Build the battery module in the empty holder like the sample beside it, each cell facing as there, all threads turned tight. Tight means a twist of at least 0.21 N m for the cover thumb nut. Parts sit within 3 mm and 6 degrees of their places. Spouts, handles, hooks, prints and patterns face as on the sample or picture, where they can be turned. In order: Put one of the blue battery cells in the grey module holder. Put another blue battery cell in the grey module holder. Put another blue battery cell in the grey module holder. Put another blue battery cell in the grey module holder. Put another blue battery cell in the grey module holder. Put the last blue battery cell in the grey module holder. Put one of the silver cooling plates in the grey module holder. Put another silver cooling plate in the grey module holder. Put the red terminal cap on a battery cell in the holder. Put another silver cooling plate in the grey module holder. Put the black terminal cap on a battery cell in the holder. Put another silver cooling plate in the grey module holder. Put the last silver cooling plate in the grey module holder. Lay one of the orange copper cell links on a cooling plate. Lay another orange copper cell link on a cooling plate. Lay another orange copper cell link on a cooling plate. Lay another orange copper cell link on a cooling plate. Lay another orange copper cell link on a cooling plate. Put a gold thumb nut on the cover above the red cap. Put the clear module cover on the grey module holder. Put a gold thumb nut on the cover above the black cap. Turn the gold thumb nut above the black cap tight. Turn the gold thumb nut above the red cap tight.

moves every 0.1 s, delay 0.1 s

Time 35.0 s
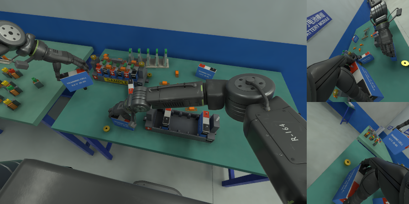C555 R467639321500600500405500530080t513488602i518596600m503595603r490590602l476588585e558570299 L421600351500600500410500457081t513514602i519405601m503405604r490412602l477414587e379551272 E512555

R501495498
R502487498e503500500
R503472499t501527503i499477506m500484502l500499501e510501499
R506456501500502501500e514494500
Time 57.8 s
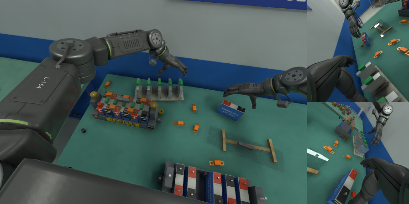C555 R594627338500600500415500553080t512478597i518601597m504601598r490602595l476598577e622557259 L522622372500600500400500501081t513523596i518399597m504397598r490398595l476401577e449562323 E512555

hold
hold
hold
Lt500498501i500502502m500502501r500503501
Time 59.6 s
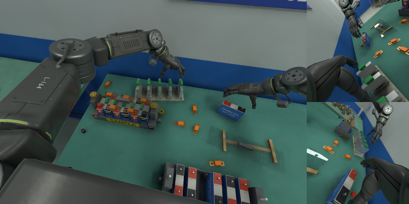C555 R594627338500600500415500553080t512478597i518601597m504601598r490602595l476598577e622557258 L522622372500600500400500501081t513509604i520413605m505412605r491467556l482468550e449562322 E512555

Lt500488500i500512500m500513500
Lt500489500i500512500m500512500
Lt500488500i500512500m500512500
Lt500488500i500512500m500512500
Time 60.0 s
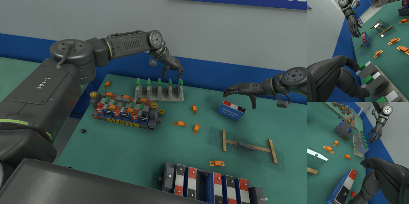C555 R594627338500600500415500553080t512478597i518601597m504601598r490602595l476598577e622557258 L522623372500600500400500501052t513494605i520431605m505429605r491467555l482468550e449562322 E512555

Lt500489500i500505500m500511500
Lt500491500i500504500m500505500
Lt500497500m500503500
hold
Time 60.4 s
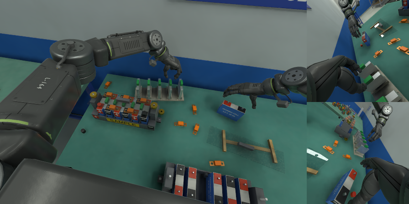C555 R594627338500600500415500553080t512478597i518601597m504601598r490602595l476598577e622557258 L522623372500600500400500501028t513481605i520441605m505441605r491467555l482468550e449562322 E512555

R498502498 Lt500495499i499504499m500504499r500500499l500499499
R498507496 Lt500497500i500502500m500501500r500499500
R498516496 Lt500499500i500499500
R499524496 Li500498500r500500501
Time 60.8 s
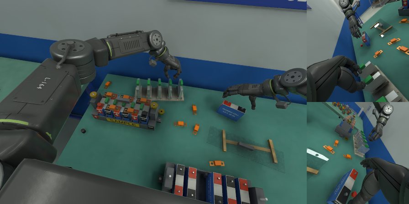C555 R594629337500600500415500553080t512478597i518601597m504601598r490602595l476598577e622558258 L522623372500600500400500501021t513477604i520445605m505444605r491466555l482467550e449562322 E512555

R499527497 Ll501500501
R499524498
R499516499500500499500t500504503i500495504m500495504r500494504l500497503 L499501498
R499508499t500505503m500495503 L499504496
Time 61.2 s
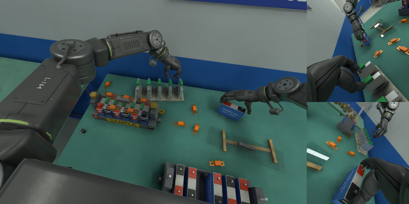C555 R594638336499600500415500553080t512478597i518601597m504601598r490602595l476598577e621562259 L522623372500600500400500501023t513478605i520443605m505443605r491466556l482467550e449562322 E512555

R499503499i500493504m500494503r500494504l500496504 L498510494
Rt500503501i500495502m500494503r500494503l500496504 L498516494
Rt500499499r500494503l500496503 L499519496
Ri500495502m500501500r500494502l500495504 L500516498
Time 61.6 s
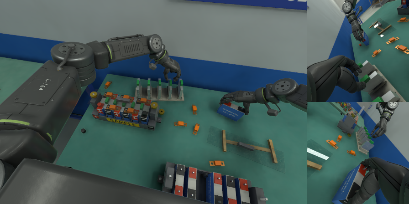C555 R594639337500600500415500553080t512482599i517597600m504595603r490594600l476593582e621563260 L523627370500600500400500501023t513478605i520443605m505443605r491466556l482467550e449564322 E512555

Rt501505502i500492503m500499499l500495504 L500512498t500495500i500504500m500505500
hold
Ri500493503 L499502498t500495500i500504500m500505500
Rt500503501i500493503m500498501 L499500499t500495500i500504500m500505500
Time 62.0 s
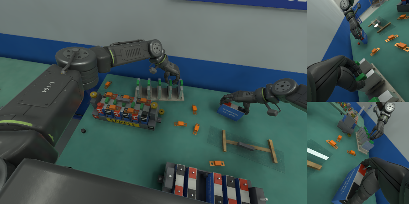C555 R594639337500600500415500553080t512484600i517596600m504595602r490589602l477587586e621563260 L523631370500600500400500501015t513474605i520446605m505447605r491466556l482467550e450567322 E512555

Rt500503501i500492504m500497501 Lt500495500i500504500m500505500
Rt500504501i500490504 Lt500495500i500504500m500505500
Rt500505502 Lt500500499i500504500m500500499
Rt500506502i500489504 Lt500496499i500501500m500502499
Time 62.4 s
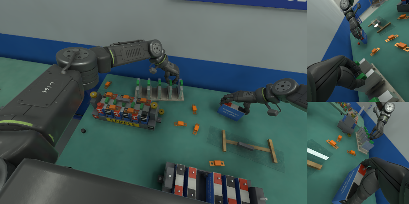C555 R594639337500600500415500553080t512484600i517596601m504594602r490589602l477586587e620563260 L523631370500600500400500501010t513472605i520450605m505451606r491466556l482467550e450567322 E512555

Rt500508503m500497501 L498497499t500490497i500502499m500504498r500500498l500500499
Rt500510503i500490504 L498490499t501485495i499504498m500507497l500500498
R497498499 L498479498t501484495i499506498m500508497r500500497
R497493499t500512503i500488504m500496501 L499466494t501486495m500508496l501500498e492479504
